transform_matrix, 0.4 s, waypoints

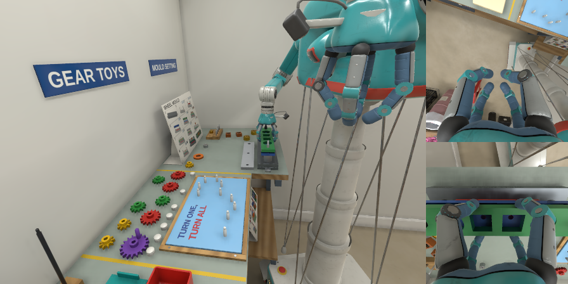R 206 -280 95, 0 -1 -100, 86 50 -1, 78, tips 0 -47 123, 47 0 123, 0 44 123, -44 0 123. L 314 413 398, 1 0 -100, 72 -70 0, 21, tips 0 18 123, 18 0 123, 0 -17 123, -17 0 123. Base. Camera 510 667 477, -3 -93 -37, -100 6 -7
right matrix: -0.502 0.865 -0.003 0.206 0.865 0.502 -0.009 -0.280 -0.007 -0.007 -1.000 0.095; gripper: 0.078; thumb: 0.000 -0.047 0.123; index: 0.047 0.000 0.123; middle: 0.000 0.044 0.123; ring: -0.044 0.000 0.123
left matrix: 0.698 0.716 0.005 0.314 0.716 -0.698 0.000 0.413 0.004 0.003 -1.000 0.398; gripper: 0.021; thumb: 0.000 0.018 0.123; index: 0.018 0.000 0.123; middle: 0.000 -0.017 0.123; ring: -0.017 0.000 0.123
base: 0.000 0.000 0.000

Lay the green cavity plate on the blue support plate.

right matrix: -0.498 0.867 -0.002 0.206 0.867 0.498 -0.008 -0.280 -0.006 -0.006 -1.000 0.090; gripper: 0.065; thumb: 0.000 -0.044 0.123; index: 0.042 0.001 0.122; middle: 0.000 0.038 0.122; ring: -0.039 0.001 0.122
left matrix: 0.698 0.716 0.005 0.314 0.716 -0.698 0.000 0.414 0.004 0.003 -1.000 0.398; gripper: 0.022; thumb: 0.000 0.018 0.122; middle: 0.000 -0.017 0.122; ring: -0.018 0.000 0.123
